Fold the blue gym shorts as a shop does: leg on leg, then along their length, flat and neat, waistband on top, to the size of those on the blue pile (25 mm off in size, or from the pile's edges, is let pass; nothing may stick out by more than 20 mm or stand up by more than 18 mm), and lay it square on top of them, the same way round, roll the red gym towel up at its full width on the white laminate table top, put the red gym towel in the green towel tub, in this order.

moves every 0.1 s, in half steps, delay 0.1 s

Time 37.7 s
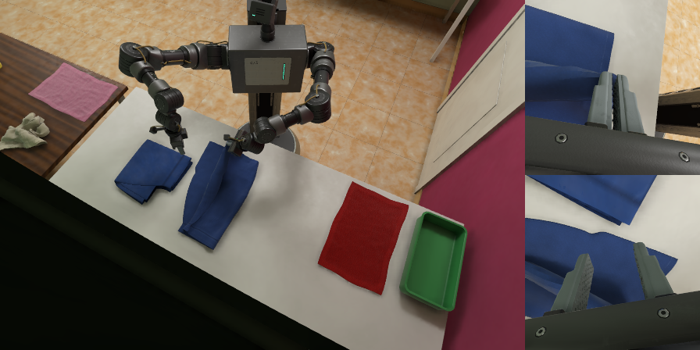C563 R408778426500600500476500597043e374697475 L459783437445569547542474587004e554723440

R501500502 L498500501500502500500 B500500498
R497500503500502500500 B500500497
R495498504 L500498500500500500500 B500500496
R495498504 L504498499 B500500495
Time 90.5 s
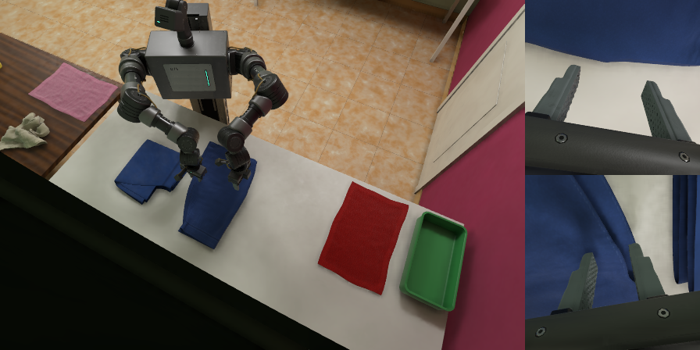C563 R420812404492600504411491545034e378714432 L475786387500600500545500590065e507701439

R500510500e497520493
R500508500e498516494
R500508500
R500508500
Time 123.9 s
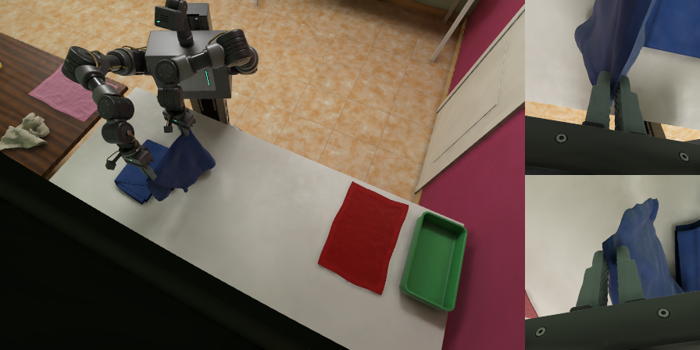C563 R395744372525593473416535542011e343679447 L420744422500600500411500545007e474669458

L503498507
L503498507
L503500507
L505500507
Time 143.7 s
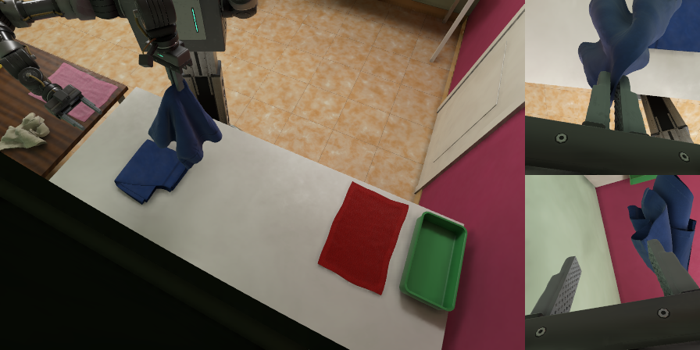C563 R353700404582531452551500586070e260664489 L438655399500599489415506553007e472593462

R513528512489500483500 L496498500496460506500e506496504
R515528511489502483500 L496500500496460506500
R519528510490502485500 L497500499496460506500
R520528512492502484500 L497498499494460507500e508498499
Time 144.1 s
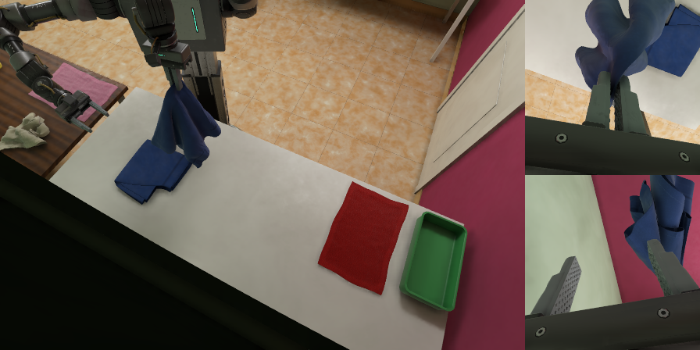C563 R356705406584518449552500586070e260669489 L437655399500599486404503526007e473593463

R521528511492500484500 L497498499494460507500
R522528513489500483500 L496498501494460507500
R522528513489502483500 L498498501496462506500e505498502
R524530512489502483500 L498498501496462506500e502492510
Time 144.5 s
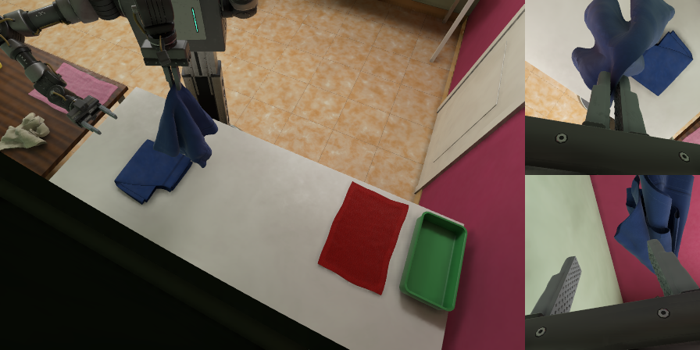C563 R360711408585504448552500585070e262675485 L436655398500599483400499498007e475593462

R526528511490502485500 L496498501496460506500
R528528511490500485500 L496498501495460508500
R528528511490500485500e527546464 L496498500495460508500e508500499
R530528512489500483500 L497498499495460508500e504494505
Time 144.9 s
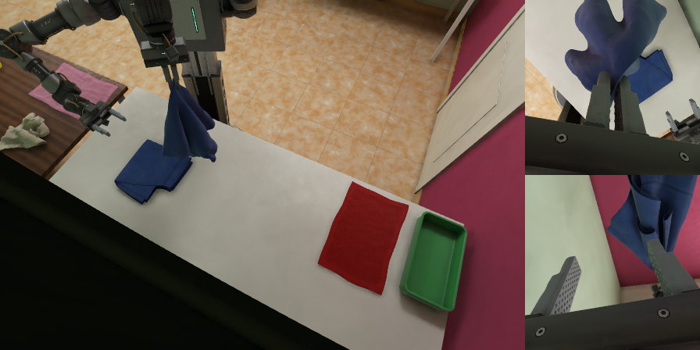C563 R366718411585489448553500585070e267686477 L435655398500598479406493468007e476593463

R530528512489502483500 L497498499495460508500
R530528512492502484500 L498498501495462508500
R532526511492502484500 L496498501495462510500
R532526511490502485500 L496498501495462510500e503498503
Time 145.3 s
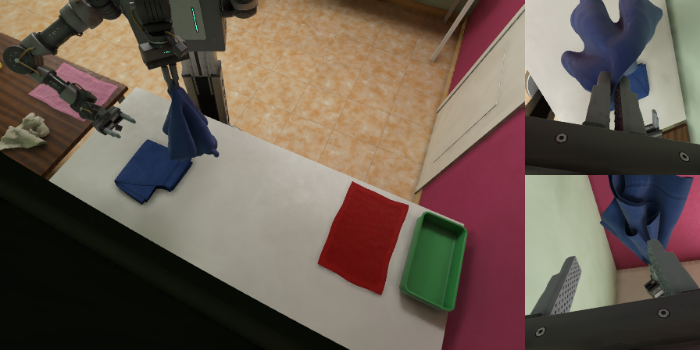C563 R372723413582476448554500584070e274698472 L435655398500597476419486444007e477593462

R534528510490502485500 L497498499495462508500e497494510
R534526510490502485500 L498498501495464508500
R535526512490500485500 L496498501495464510500
R535526512490500485500 L496498501495464510500
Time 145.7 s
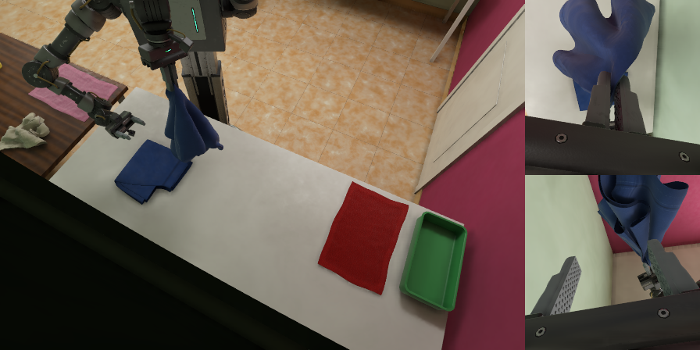C563 R379729415578464449554500584070e283711469 L434655398500596473437479425007e478593463

R534526510490502485500 L497500499497464510500e500496504
R534526510492502486500 L497498499495464510500
R534524510492502486500 L496498501495466510500e500494506
R534522510490500487500e550562513 L497498503495468510500
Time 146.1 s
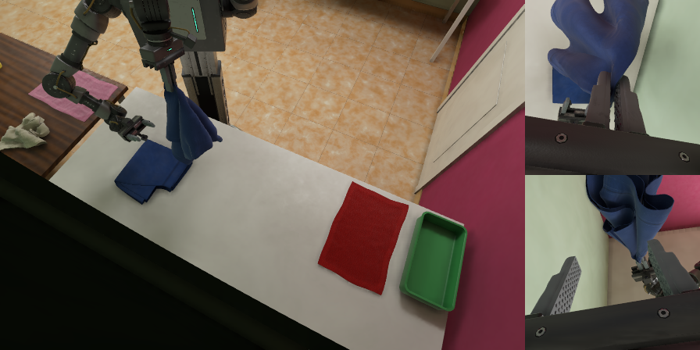C563 R386734417574453452555500584070e294724468 L433655398500596471459473413007e479592463

R534524510490500487500e550566524 L498498501495468510500
R534524510490502487500e552564529 L497498499495468510500
R533524509493502488500e557556525 L498498501497468510500e501498502
R531522509493502488500e559552524 L498498501497470510500e498492507
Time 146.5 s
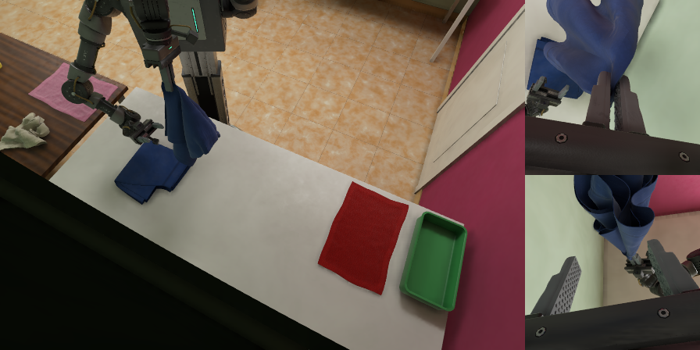C563 R393739419568443455555500583070e305736473 L433655398500595468482469407007e479592463

R531522509491500488500e559552531 L498498501495470510500
R530520510491500488500e557550531 L498498501495472510500
R519514505e537530522 L498498501498482505500
Re514512509
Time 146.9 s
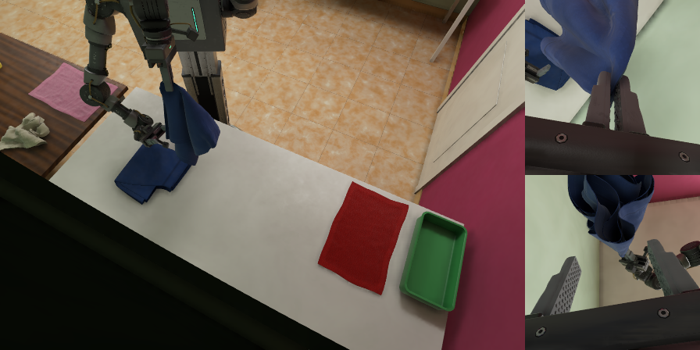C563 R399743420564436458555500583070e315746479 L433655398500594466501466406007e480592463

hold
hold
hold
hold
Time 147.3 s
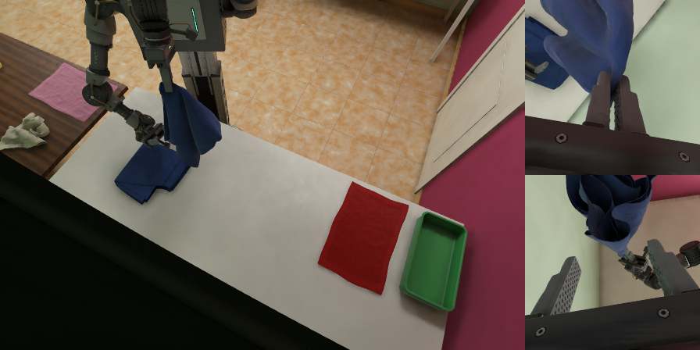C563 R399743420564436457556500583070e315746479 L432655397500594466501466406007e479592463

hold
hold
hold
hold
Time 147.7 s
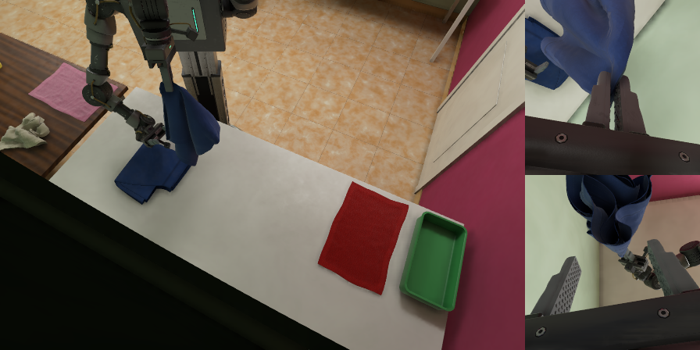C563 R399743420564436457556500583070e315746479 L432655397500594466501466406007e479592463

hold
hold
hold
hold
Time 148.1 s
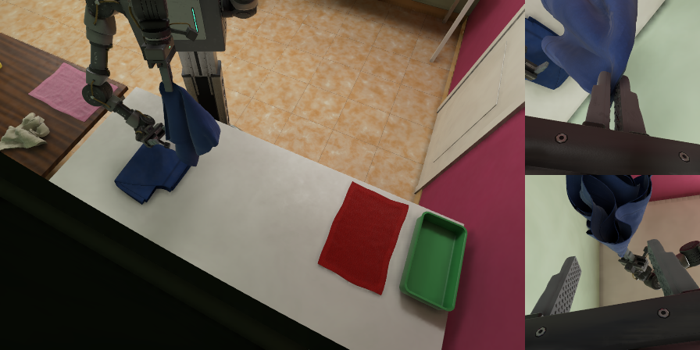C563 R399743420564436457556500583070e315746479 L432655397500594466501466406007e479592463

hold
hold
hold
L501498502
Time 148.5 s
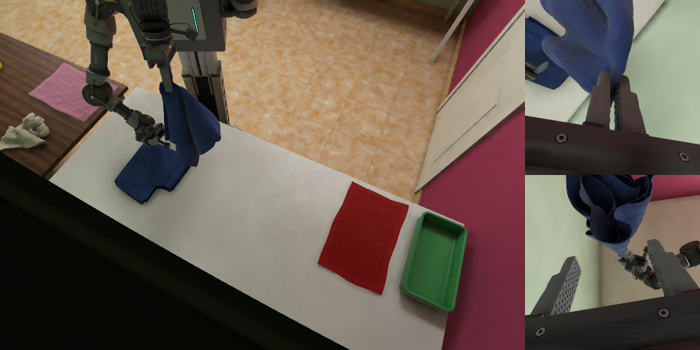C563 R399743420564436457556500583070e315746479 L432655397500594466501466406007e479592463

hold
hold
hold
hold
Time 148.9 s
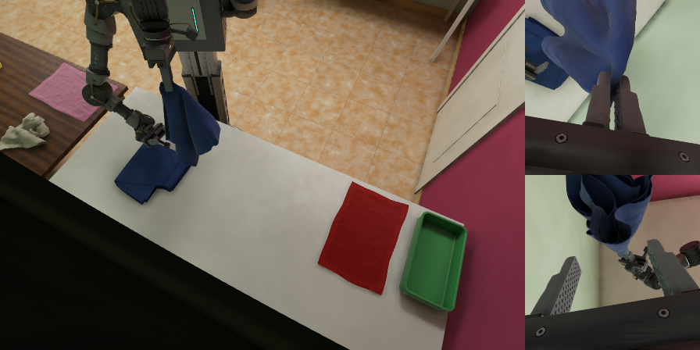C563 R399743420564436457556500583070e315746479 L432655397500594466501466406007e479592463

hold
hold
hold
hold
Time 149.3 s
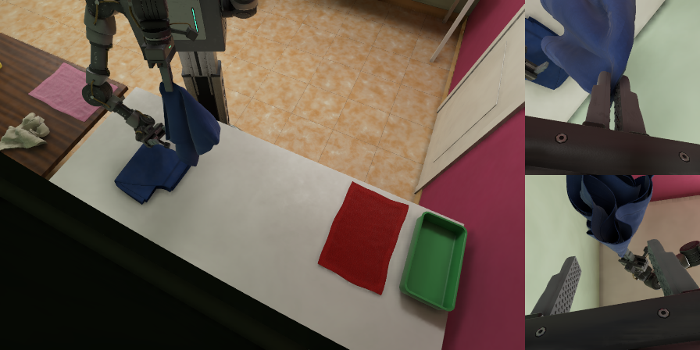C563 R399743420564436457556500583070e315746479 L432655397500594466501466406007e479592463

hold
hold
hold
hold
hold
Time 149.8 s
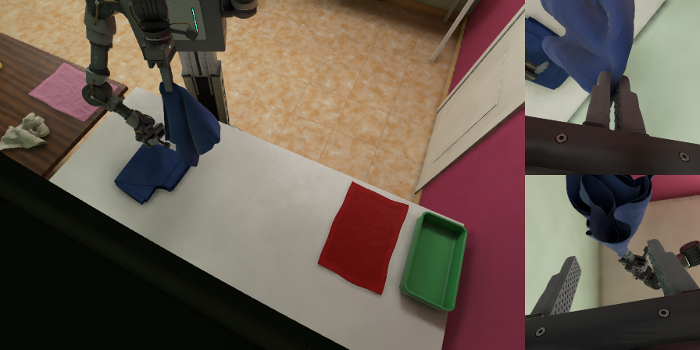C563 R399743420564436457556500583070e315746479 L432655397500594466501466406007e479592463

hold
hold
hold
hold
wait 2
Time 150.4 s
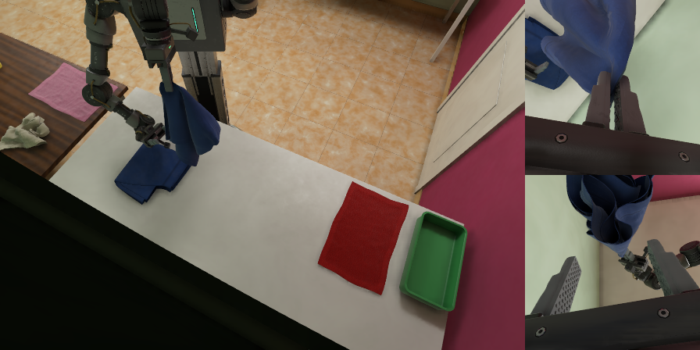C563 R399743420564436457556500583070e315746479 L432655397500594466501466406007e479592463

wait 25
R502492499500506500500 L501498502500496500500
R504486499499512503500 L499498503498494501500
R506482498498516505500 L497498503498490501500
R506480500498516505500 L498498505500490500500
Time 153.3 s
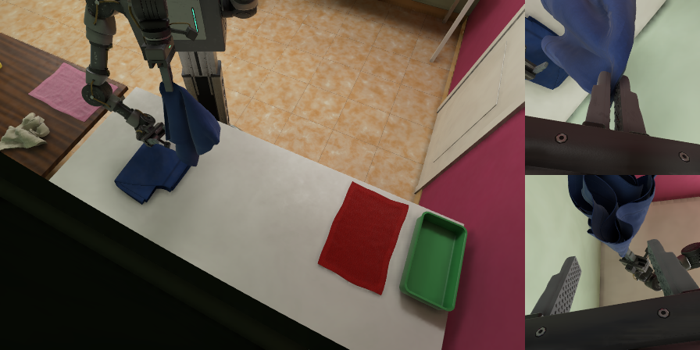C563 R399741420562437454560501580070e314745479 L432655398501594466504466406007e479592463

R508478499498518507500 L498498505500488500500e483496507
R507476497497520508500 L499498503500488500500
R507474497497522508500 L497498503500486500500
R510472498497522508500 L497498503500486500500e481496505
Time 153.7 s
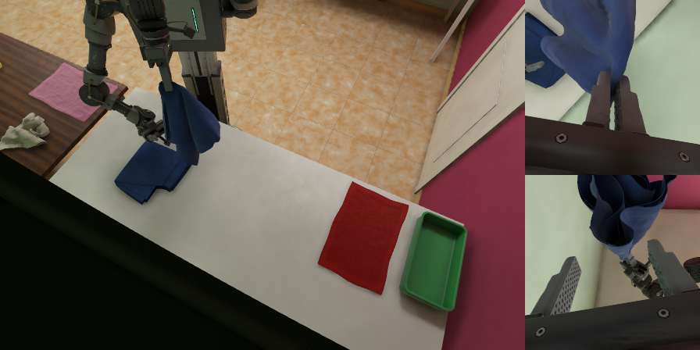C563 R401737419559438447570506571070e313744477 L432655398504594466512466407007e476592464

R510472498497524508500 L498498505499484498500
R510470498497524508500 L498498505499484498500e478494511
R510470498497524508500 L496498506500484500500
R509470496497524508500 L496498506500486500500
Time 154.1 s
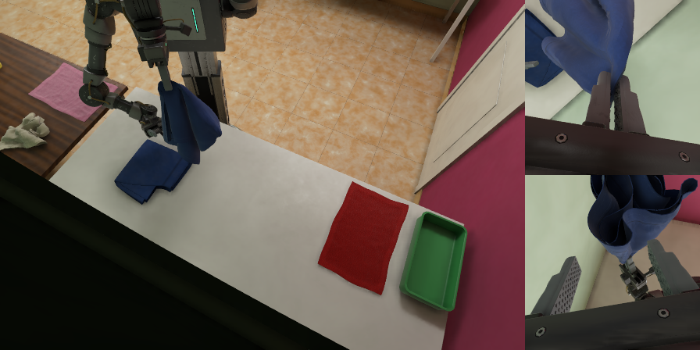C563 R403731419553440439580511558070e314744476 L431655399508594467522466409007e472591465

R511472496497524510500e514512508 L496498506500486500500e481498507
R512472498499524509500 L495498504500486500500
R508474499498522507500 L495498504500486500500e478496511
R508474499496522506497 L496498506500486500500
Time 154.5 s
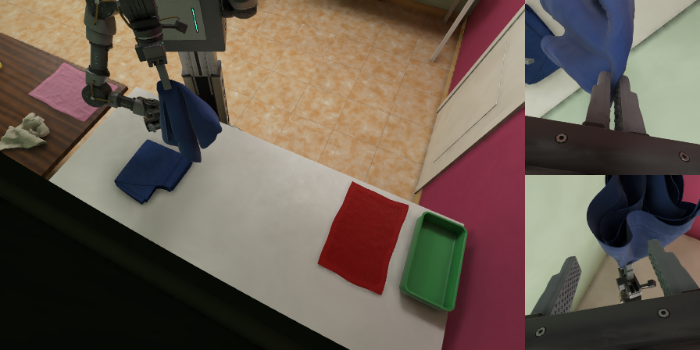C563 R405725418545443432588517544070e317746478 L430655400511594468531466411007e468591467

R507476497496520506500 L498498505500486500500
R507480497498518505500e521512509 L497498503500488500500
R506482498498514505500e517514515 L497498503499490498500
R506484500500512504500e517514515 L497498503499492498500
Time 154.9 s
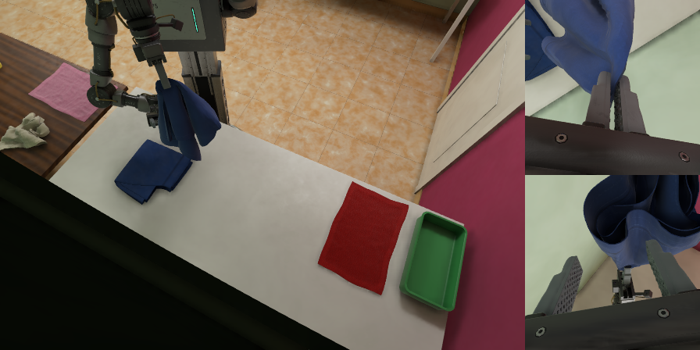C563 R406721417538443427592522531067e322748479 L429655400514594469539466414007e464591467

R503490501499508503500
R501496502
hold
hold
